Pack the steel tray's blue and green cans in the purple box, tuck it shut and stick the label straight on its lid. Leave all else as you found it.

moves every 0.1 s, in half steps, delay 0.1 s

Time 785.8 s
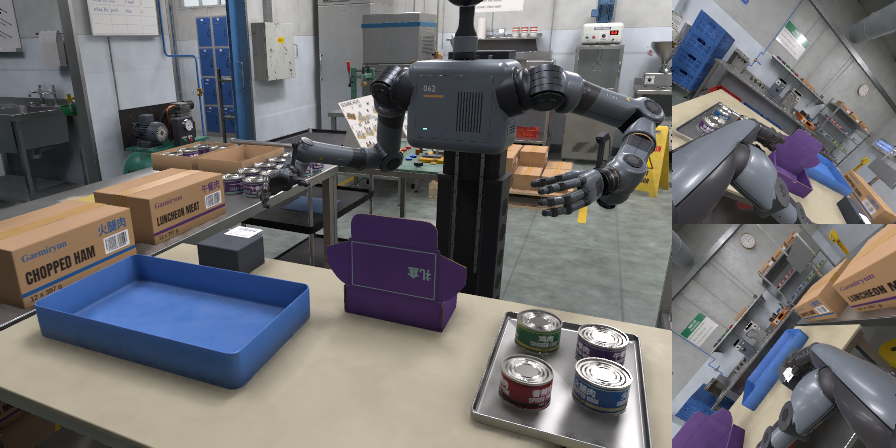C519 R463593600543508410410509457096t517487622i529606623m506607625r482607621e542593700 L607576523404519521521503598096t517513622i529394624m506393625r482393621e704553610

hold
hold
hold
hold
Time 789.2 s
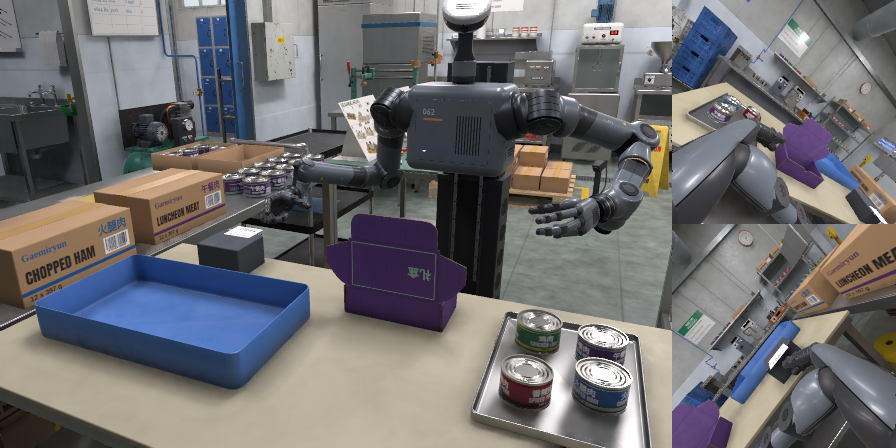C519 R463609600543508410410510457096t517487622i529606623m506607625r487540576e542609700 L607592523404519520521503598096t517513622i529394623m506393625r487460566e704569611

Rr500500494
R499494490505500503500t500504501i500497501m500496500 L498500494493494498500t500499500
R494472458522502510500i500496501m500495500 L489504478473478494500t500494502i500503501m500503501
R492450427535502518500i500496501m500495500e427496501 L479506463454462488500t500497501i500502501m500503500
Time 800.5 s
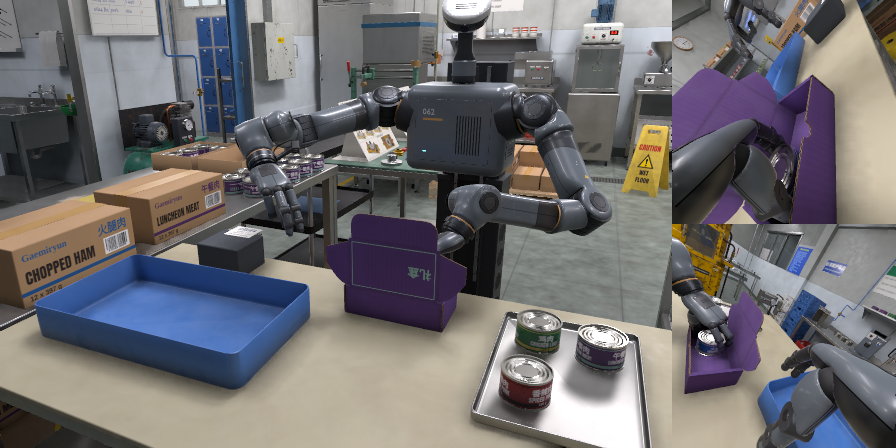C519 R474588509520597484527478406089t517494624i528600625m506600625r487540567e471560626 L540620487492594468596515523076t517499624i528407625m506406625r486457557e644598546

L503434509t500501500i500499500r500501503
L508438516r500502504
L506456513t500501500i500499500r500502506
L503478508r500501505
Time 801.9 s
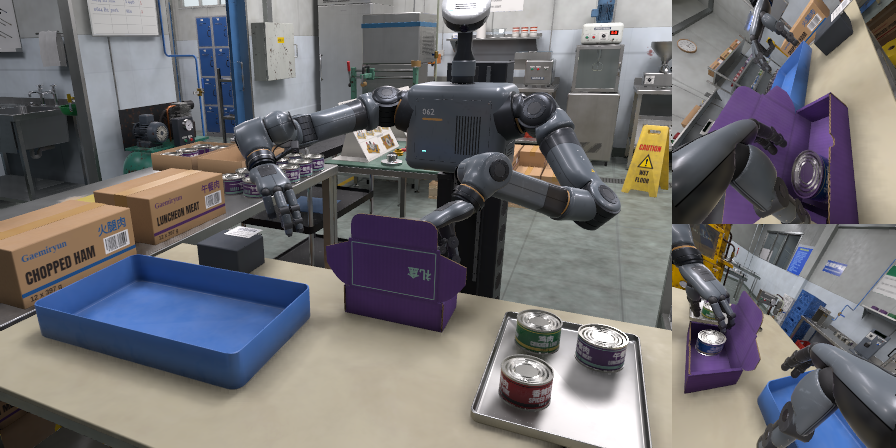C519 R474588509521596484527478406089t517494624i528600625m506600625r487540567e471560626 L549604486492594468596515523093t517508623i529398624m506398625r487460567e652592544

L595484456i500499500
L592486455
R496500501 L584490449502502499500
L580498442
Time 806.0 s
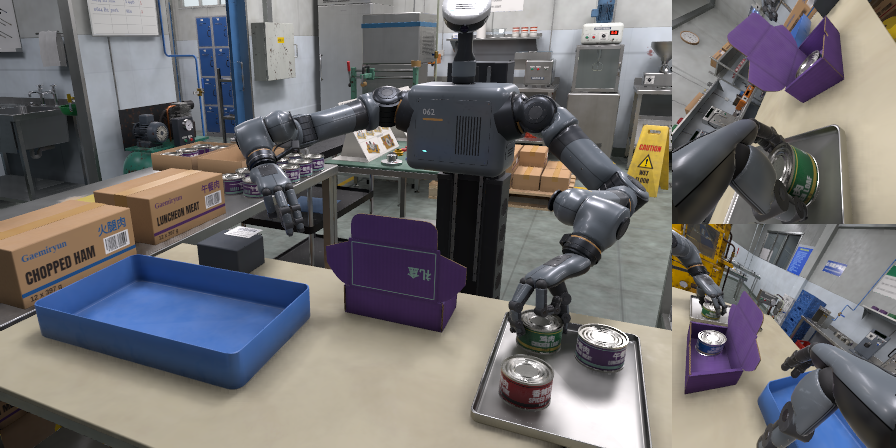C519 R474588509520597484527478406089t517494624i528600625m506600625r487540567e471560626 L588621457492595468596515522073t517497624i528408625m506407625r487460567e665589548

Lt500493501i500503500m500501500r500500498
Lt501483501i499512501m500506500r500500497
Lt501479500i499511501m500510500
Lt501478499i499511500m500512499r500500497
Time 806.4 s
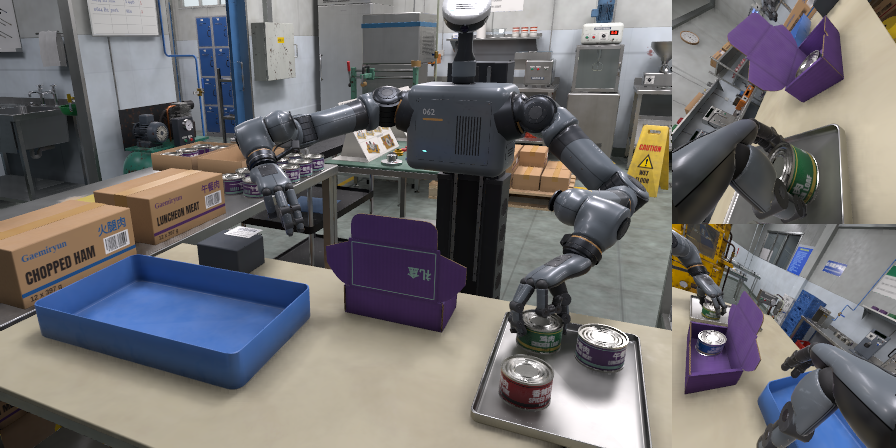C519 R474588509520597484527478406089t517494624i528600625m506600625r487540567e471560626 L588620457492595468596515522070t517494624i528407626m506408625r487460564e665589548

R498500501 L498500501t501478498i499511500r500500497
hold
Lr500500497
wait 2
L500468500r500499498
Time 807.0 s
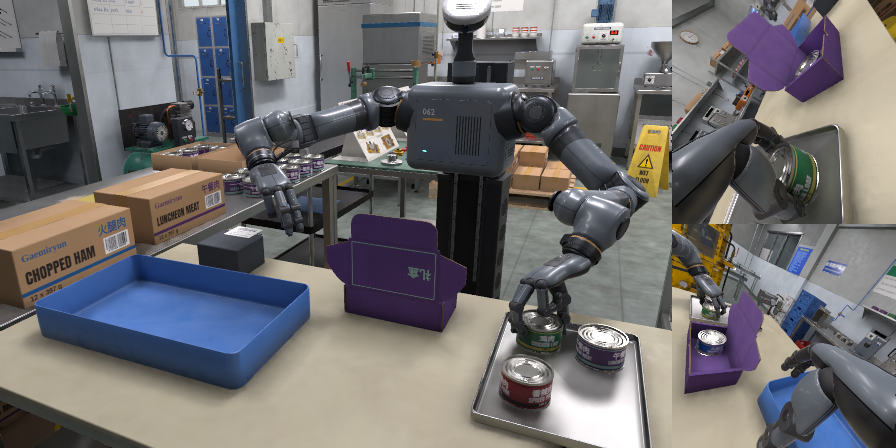C519 R474588509520597484527478406089t517494624i528600625m506600625r487540567e471560626 L588621457492595468596515522069t516494624i528409625m506409625r487460560e665589548

L500436500
L495420504
L487426517t502478499r500499499
L467442540
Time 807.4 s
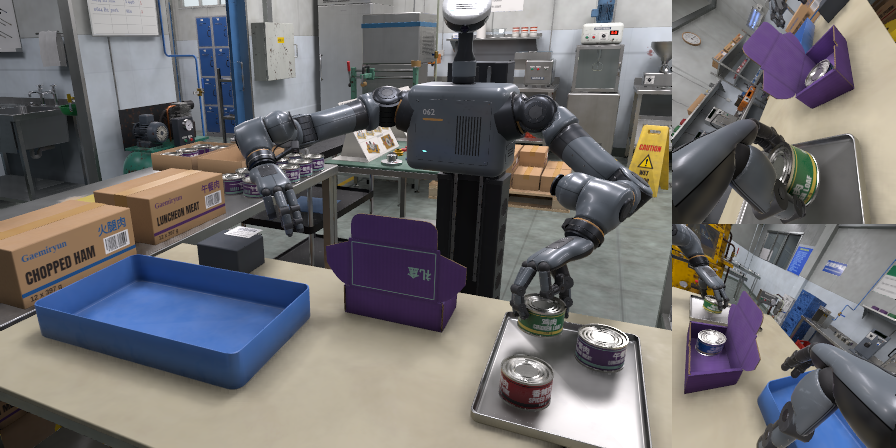C519 R474588509520597484527478406089t517494624i528600625m506600625r487540567e471560626 L587610458492595468596515522069t516494624i528409625m506409625r487459558e666586546

L445460563500498500500
L431476571500496500500
L426480569500496500500
L425486561
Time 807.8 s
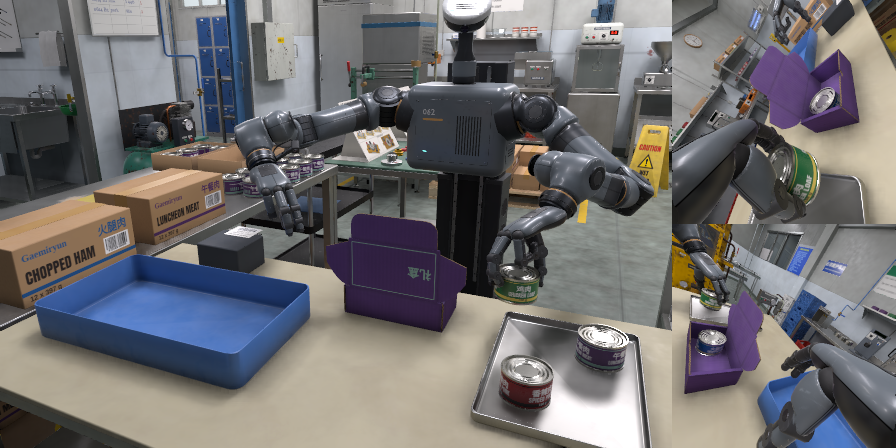C519 R474588509520597484527478406089t517494624i528600625m506600625r487540567e471560626 L575601471493595468596515524069t517494624i528409625m506409625r487458557e665587546

L428492549500498500500
R502500499 L430500542501498502500
L429502539501498502500
L426504537500498500500
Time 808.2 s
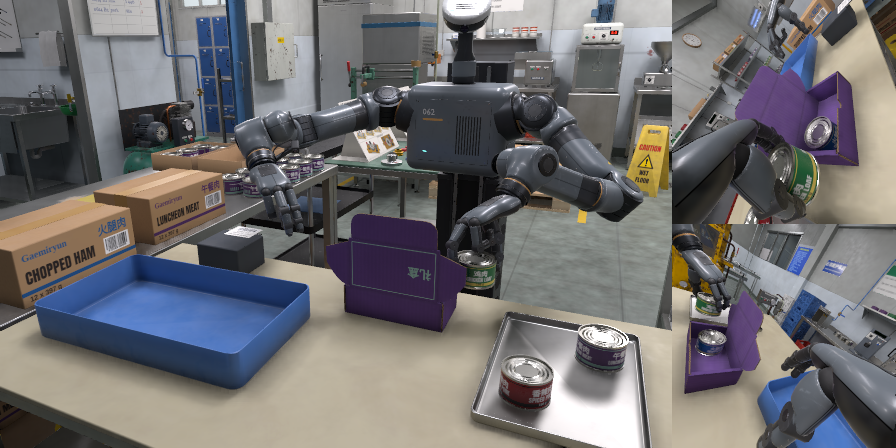C519 R474588509520597484527478406089t517494624i528600625m506600625r487540567e471560626 L560600481493595468595515525069t517494624i528409625m506409625r487458557e656590543

L426506537498498501500
L426506537498498501500
R499498503 L424504538500498500500
L424504538500498500500
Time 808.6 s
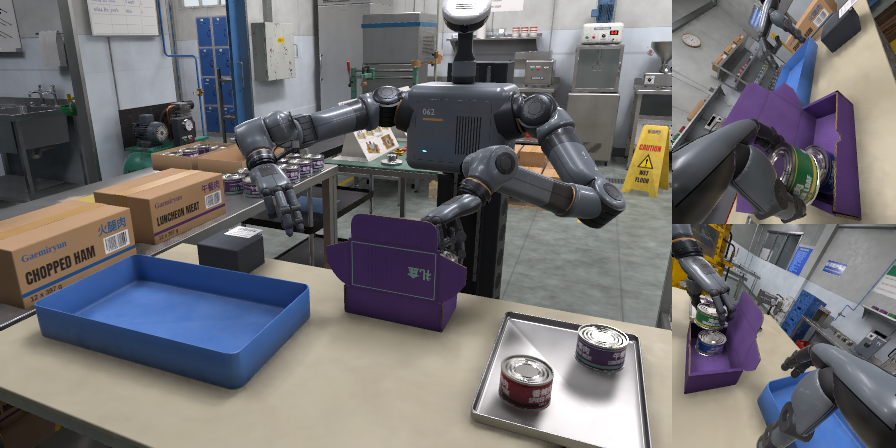C519 R474588509520597484527478406089t517494624i528600625m506600625r487540567e471560626 L546602488494595468595515527069t517494624i528409625m506409625r487458557e648592542

L426504537500498500500
L430504536498498501500
L439504533498498501500
L461502521
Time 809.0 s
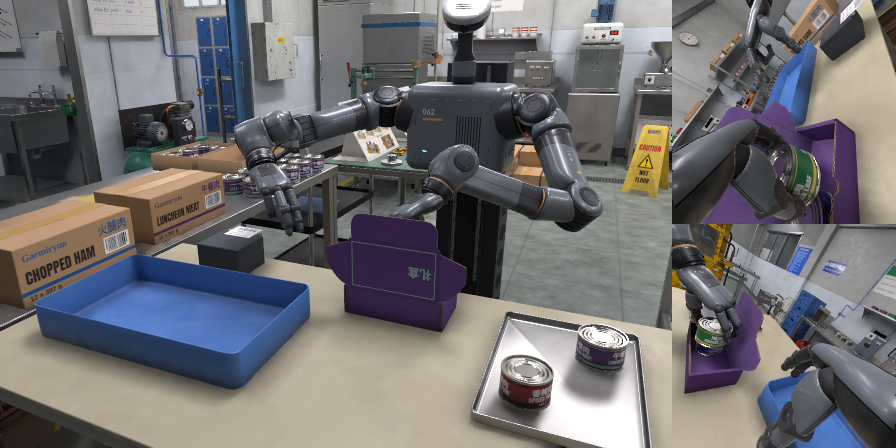C519 R474588509520597484527478406089t517494624i528600625m506600625r487540567e471560626 L528603496495594468595515529069t517494624i528409625m506409625r487458557e632593541

R504500499 L482498510501500502500
L497498503
hold
hold
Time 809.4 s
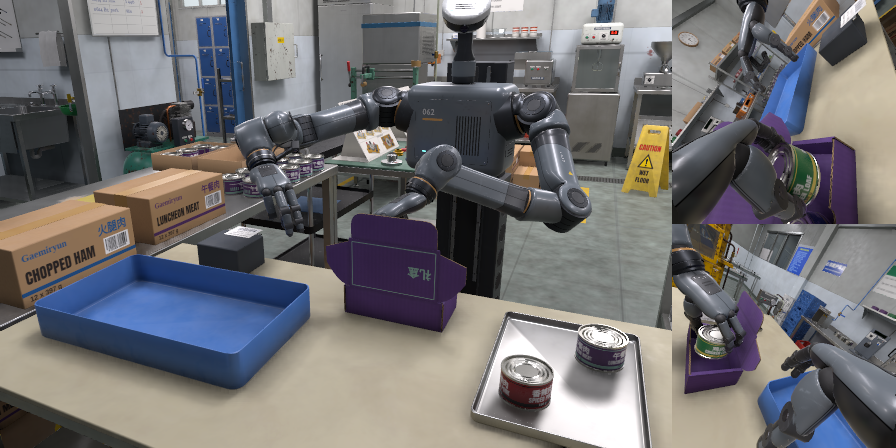C519 R474588509520597484527478406089t517494624i528600625m506600625r487540567e471560626 L524603498495595468594515529069t517494624i528409625m506409625r487458557e630594541

hold
L494516489
R499498503 L490534482
L491546486
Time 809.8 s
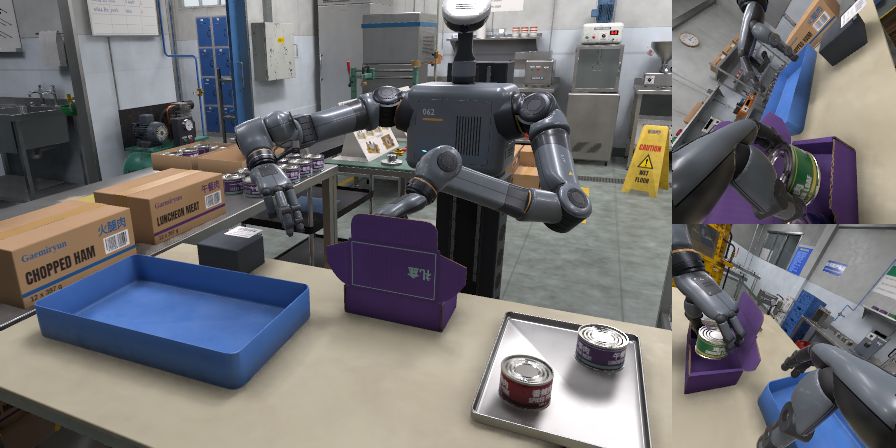C519 R474588509520597484527478406089t517494624i528600625m506600625r487540567e471560626 L523605497494595468594516529069t517494624i528409625m506409625r487458557e630594541

L497552497
L501550502
L503544501
L500534500
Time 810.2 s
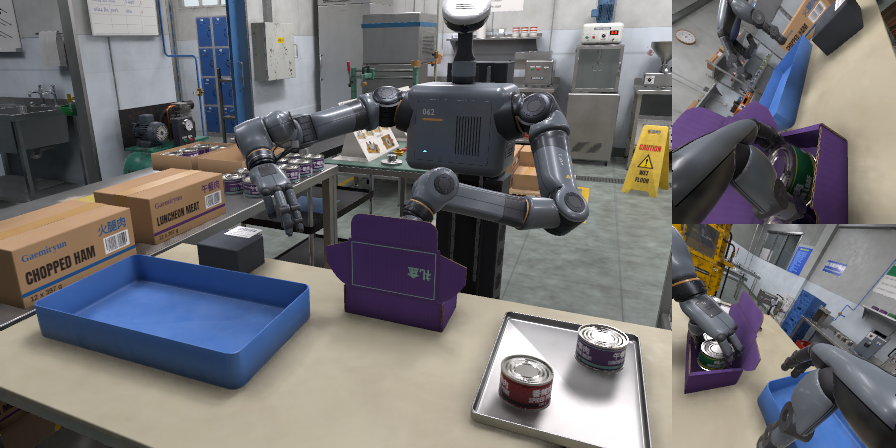C519 R474588509520597484527478406089t517494624i528600625m506600625r487540567e471560626 L522617496494595468594516529069t517494624i528409625m506409625r487458557e630597544

L500524500
L501510502
L501502502500498500500
hold
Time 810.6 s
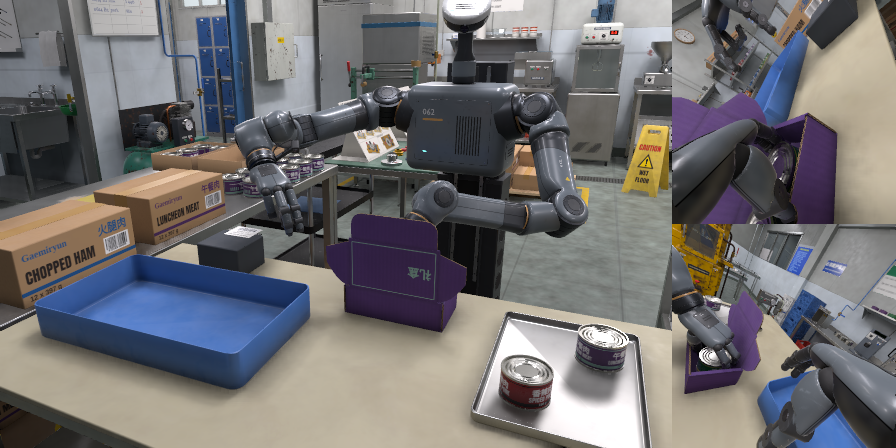C519 R474588509520597484527478406089t517494624i528600625m506600625r487540567e471560626 L522621496494595468594516529069t516494624i528409625m506409625r487458557e630598545

hold
Lt502483499i500507500m500508499r500499499
Lt501494500i500502500m500503500r500500499
L500498500t500501500i500499500m500499500r500501500
L500496500t500501500i500499500m500499500r500501501
Lt500502500i500498500m500498500
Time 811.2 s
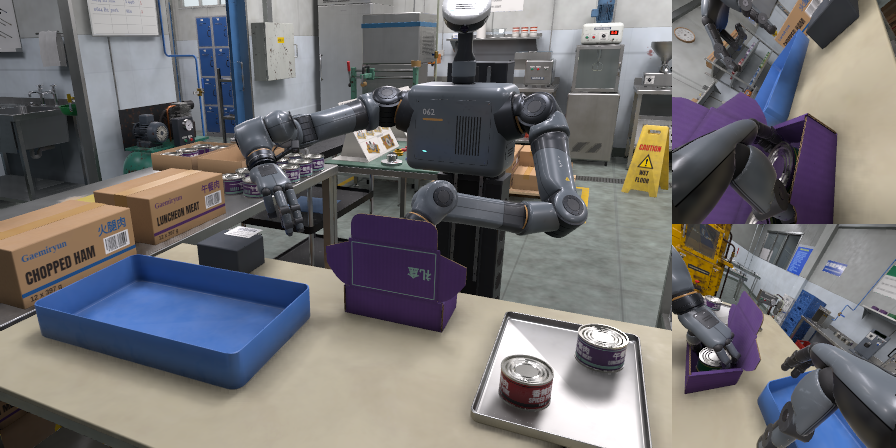C519 R474588509520597484527478406089t517494624i528600625m506600625r487540567e471560626 L522621495495595468594515530071t516496624i528408625m506408625r487458556e630598545

L500490500i500498500m500498500
L500470500m500498500
L503448501i500500501m500498500
L505436509i500502500m500498500
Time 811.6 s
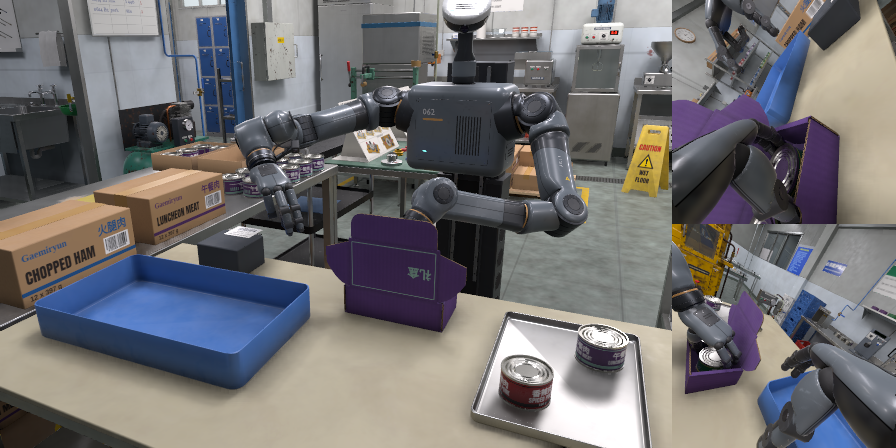C519 R474588509520597484527478406089t517494624i528600625m506600625r487540567e471560626 L522618496495595468594516530075t516498624i528406625m506407625r487458557e630598545

L508436516i500502500
L506456513t500502500i500500499r500501504
L504478505t500503500r500501505
L501494502i500498500r500502506
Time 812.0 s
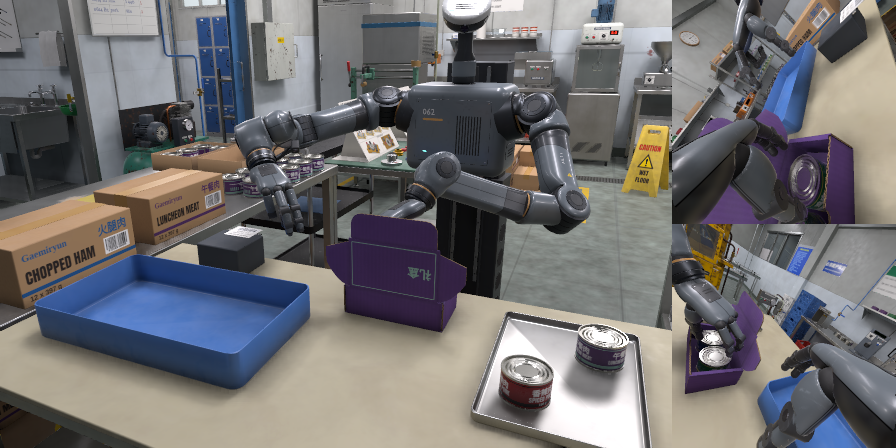C519 R474588509520597484527478406089t517494624i528600625m506600625r487540567e471560626 L523606498494594468594516530076t516498624i528407625m506405625r487459558e630595542

Lt501502500r500501505
Li500499500r500500504
hold
R504502499 L504496499499502504500t500504500i500496500m500497500
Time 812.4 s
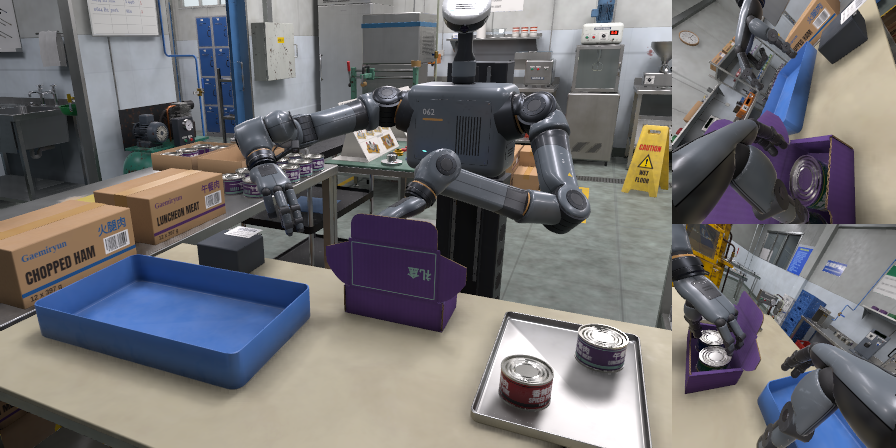C519 R474588509520597484527478406089t517494624i528600625m506600625r487540567e471560626 L524605498495595468594516530080t517501624i528405625m506405625r487460565e630595542

R515514489 L524480490496510527500t500505500i500495500m500495500r500500501
R530526477 L546464479492520551500
R541530472 L558462472489522561500
R542530469 L553474470489520556500
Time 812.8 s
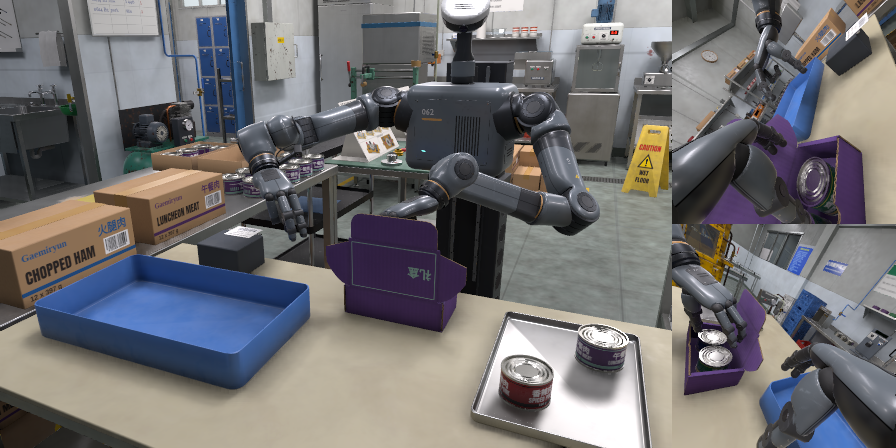C519 R477591507521596484527478406089t517494624i528600625m506600625r487540567e472561624 L527601496475591466591534522089t517506624i528401625m506401625r487460567e640598545

R535530473501498502500 L528504476492512534500
R528528478 L504528482496504514500
R516520486 L492528490
R506510494 L494514496
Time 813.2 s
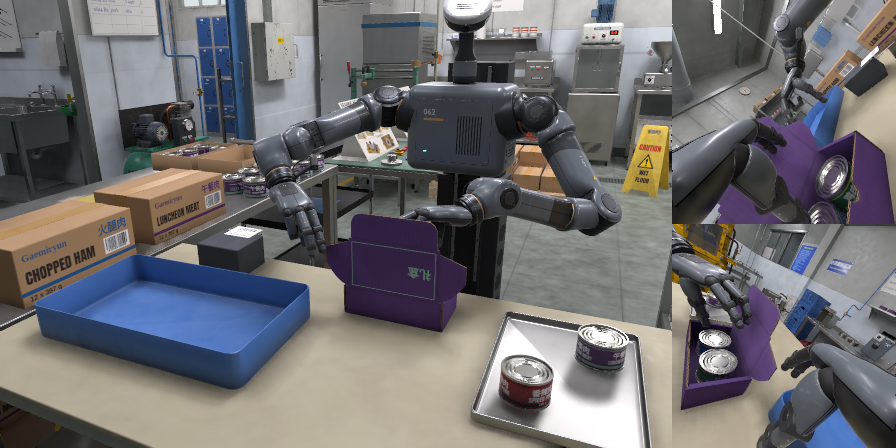C519 R485597501520597484529479407089t517494624i528600625m506600625r487540567e476564619 L533600491449578465581558511090t517506624i528400625m506400625r487460567e652600551

hold
L503500501
hold
hold
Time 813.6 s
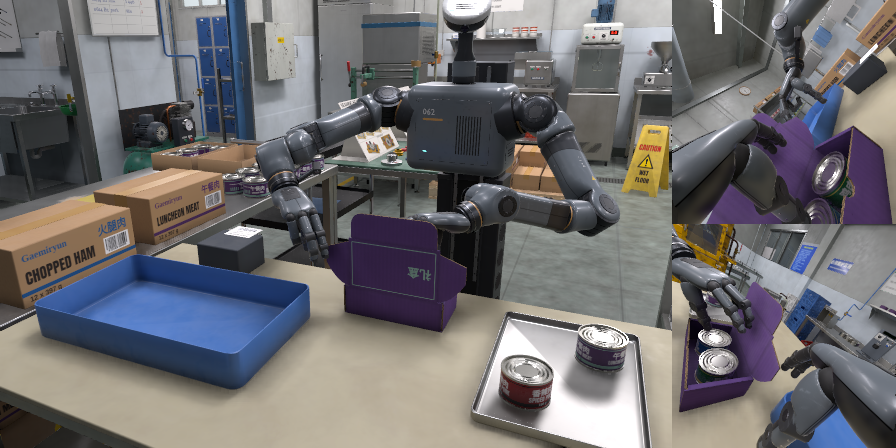C519 R486599500520597484528479407089t517494624i528600625m506600625r487540567e476565618 L532602491448578465580558511090t517506624i528400625m506400625r487460567e652600551

R502500499 L502500499
R502500499
R503502501 L499508496
R501504504 L493524492
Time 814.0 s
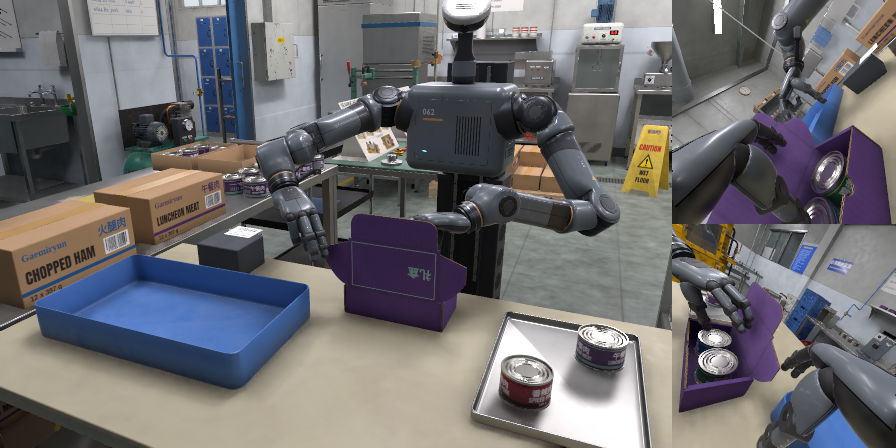C519 R486599500520597484528479406089t517494624i528600625m506600625r487540567e476565618 L533602491448578465580558511090t517506624i528400625m506400625r487460567e652600551

R502508506 L491532492
R503510508 L496532495
R508508516 L499526498
R513506525e484500533 L499526498502502499500
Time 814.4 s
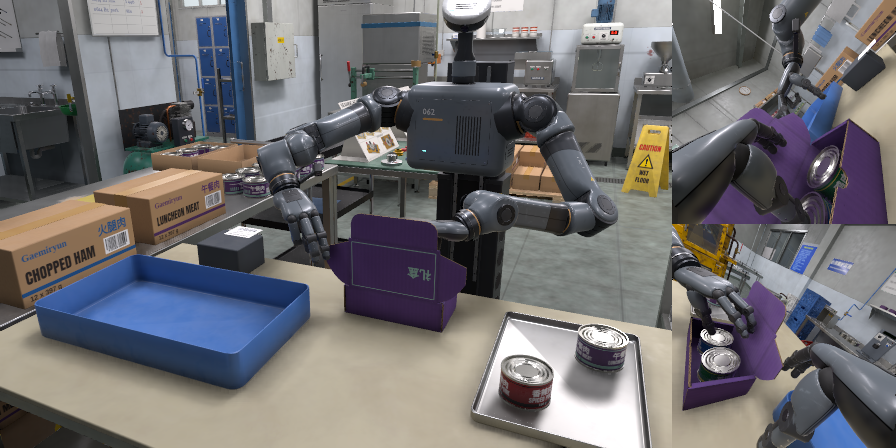C519 R487600502520597484528479407089t517494624i528600625m506600625r487540567e475566621 L532606489448578464580558511088t515505624i528400625m506400625r487460567e651601551

R518504530 L497524497502502499500t502503499
R523502530 Lt503504499
R532500527501500497500 Lt504505499
R540498520
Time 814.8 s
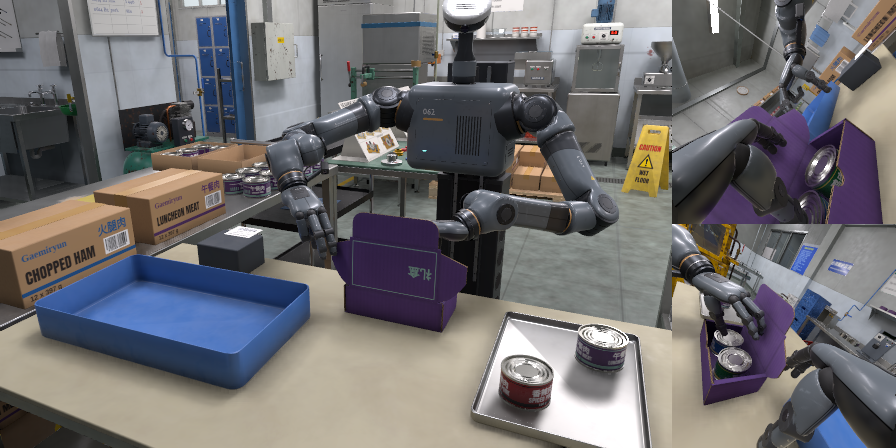C519 R491600508520597484528479406090t517494624i529600624m506600625r487540567e472566627 L532606490449579465581557511087t514504624i528400625m506400625r487460567e651600551

R543496509 Lt505505499
R546496498
R540498489 Lt506506499
R537500484 L498524494m500498499
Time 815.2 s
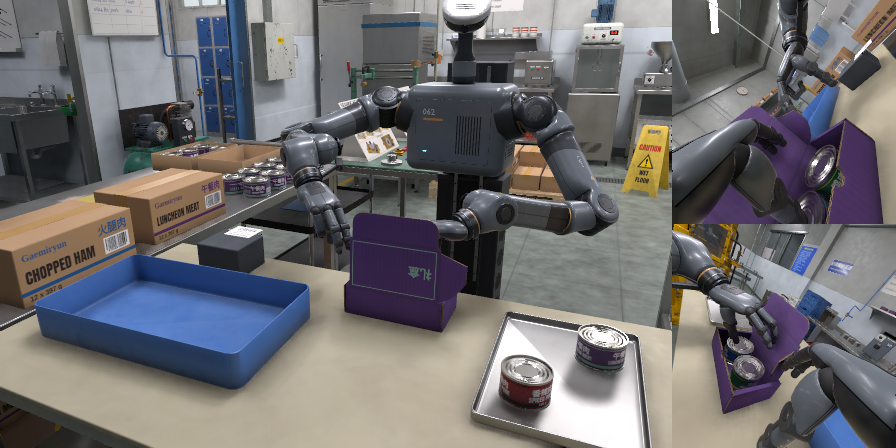C519 R500599511520597484527479406089t517494624i528599625m506600625r487540567e471567629 L532606490449579465581557510088t514505624i528400625m506401625r487460567e651600551

R532502487 L500524494t507506499m500499499
R525502500i500502500
R526502521 Lt506507498
R527502542i500502500 Lt506507498
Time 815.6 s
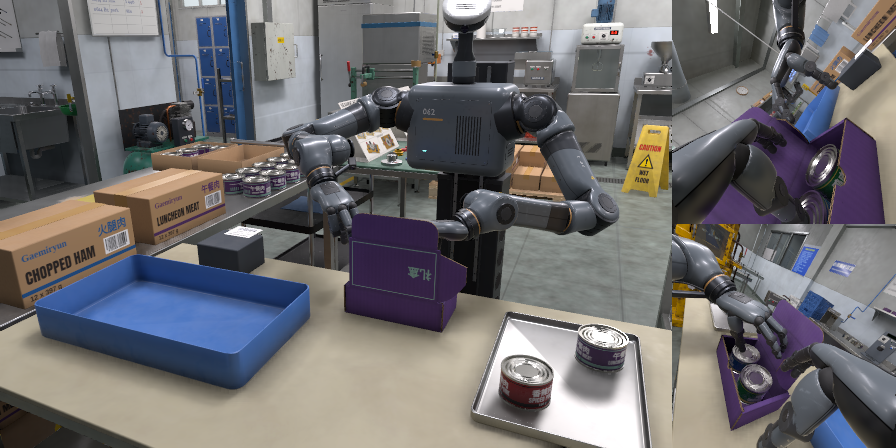C519 R508599511520597484528479406089t517494624i528599625m506600625r487540567e472568629 L532606489449579465581557510088t516504624i528400625m506400624r487460567e651600550

R526502534494500506500 L506504506t506508498m500500501
R528500501485502513500 L518468523
R532496475478502518500i500499500 L542444513510498499500
R535492467473502520500 L571444485524496490500t498499501
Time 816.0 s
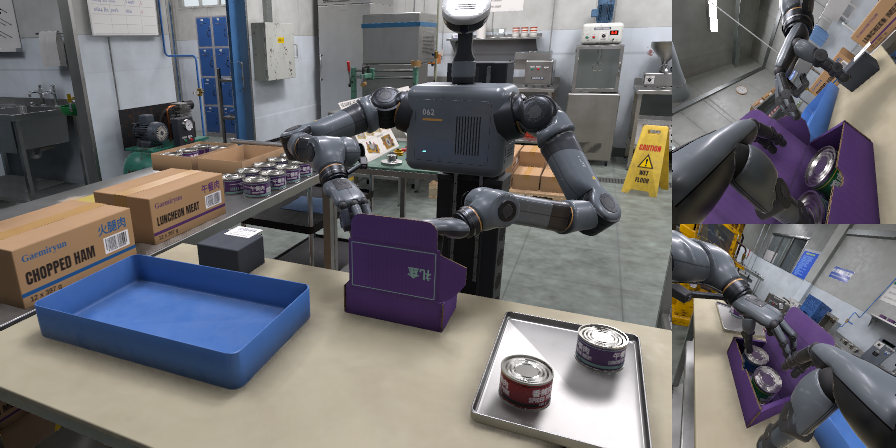C519 R512599516516596479528475407090t517494624i528600625m506600625r487540567e471569634 L533604492450579466582557511094t521510623i528400625m506399625r487460567e653600551

R536494469473504521500 L587460463532496483500t495496501e548434467
R534494468473504521500 L589470451535496480500t495495501
R531496467473502521500 L588472448535496480500
R530498469473502521500 L588472448535496480500
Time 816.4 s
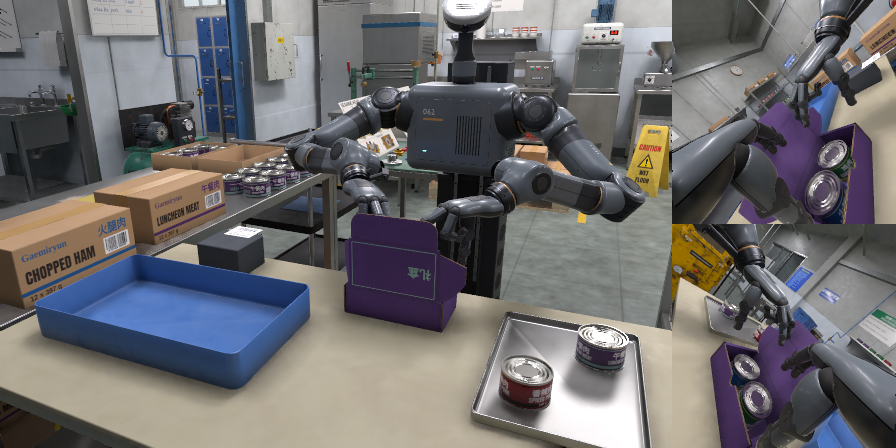C519 R519597508501592460531462413089t517494624i528599625m506600625r487540567e475577630 L550595486460590482587544524092t518508623i528400625m506400625r487460567e663588545

R532496470473504520500 L573474442534496480500
R532494468473504520500e538544481 L550480429526496483500
R530498469473504521500 L518494420517498488500
R526502470473504521500 L485514423
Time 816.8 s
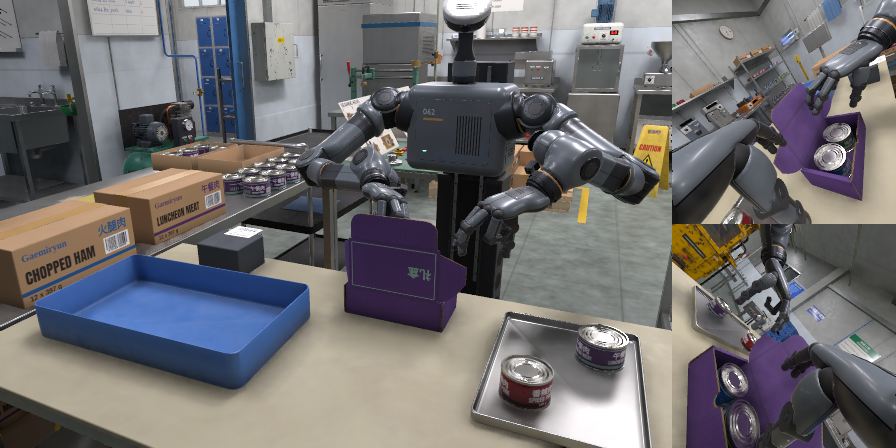C519 R526595501487581443535450421089t517494624i528599625m506600625r487540567e483586625 L567590474472596502590525535090t517507623i528400625m506400625r487460567e663576538

R519516475478502516500 L475534443
R511530475487500511500 L485548473
R504530482 L496546495
R503518491 L502528499500498500500
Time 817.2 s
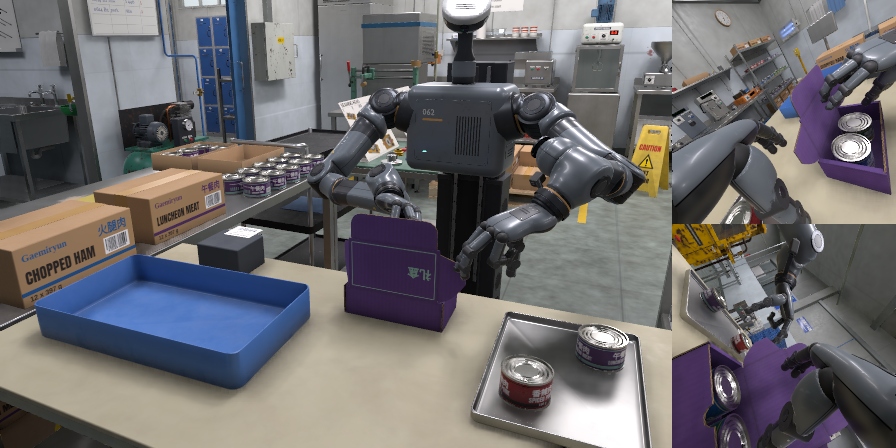C519 R529599494476569432540443428089t517494624i528599625m506600625r487540567e493596623 L563597462475597506591522536090t517507623i528400625m506400625r487460567e652576534

R503508495 L502512499
hold
R498500501
hold
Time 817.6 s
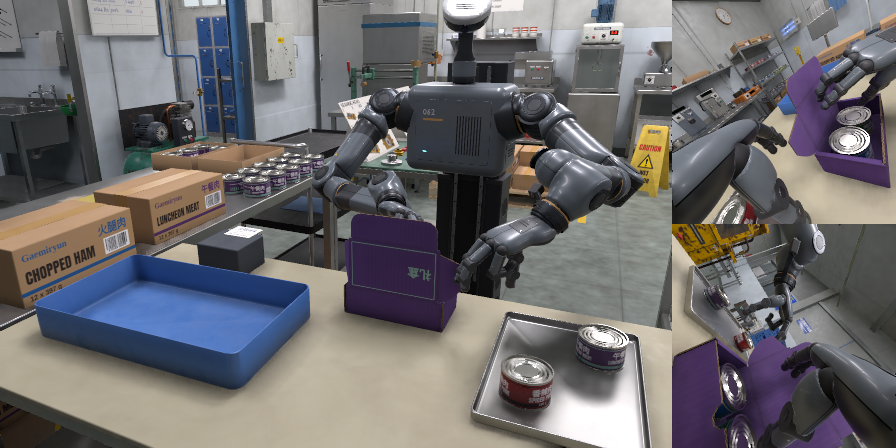C519 R530601493476569432540443428089t517494624i528599625m506600625r487540567e494596622 L564600461475597506591521536090t517507623i528400625m506400625r487460567e652576534

hold
hold
R498500501 L498500501
hold
hold
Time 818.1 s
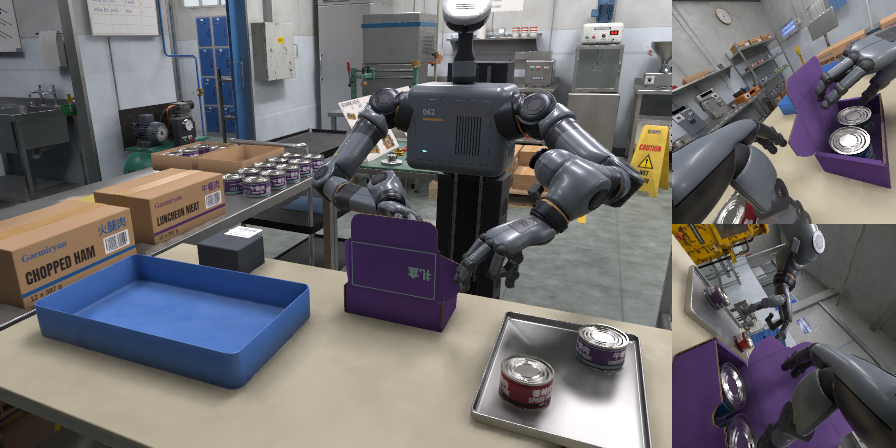C519 R530601493476569432540443428089t517494624i528599625m506600625r487540567e494596623 L564600462475597506591521536090t517507623i528400625m506400625r487460567e652576534

L498500501
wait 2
R496520495500502500500 L501502504
R495538491 L504506507
R497540492 L506508506
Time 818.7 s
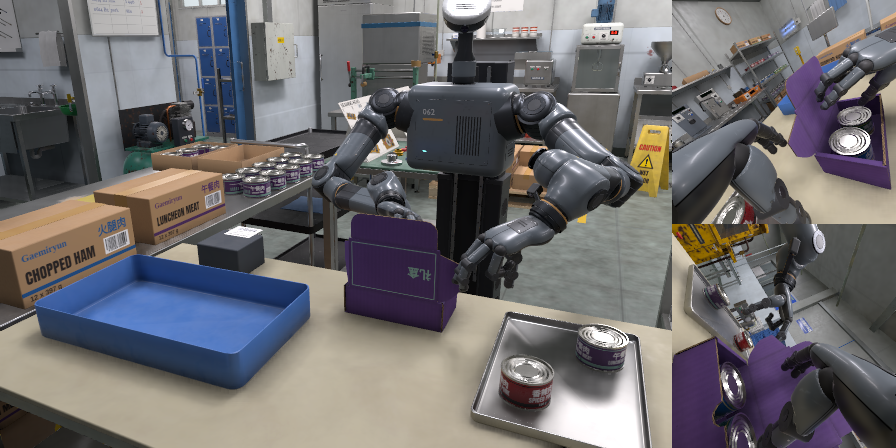C519 R529602492476569432540443428089t517494624i528599625m506600625r487540567e495597623 L563600462475597506591521536090t517507623i528400625m506400625r487460567e652577534

R499530498 L507508508
R498522501 L511506522
R497520497t504498500 L515504531
Rt505496500 L515502537
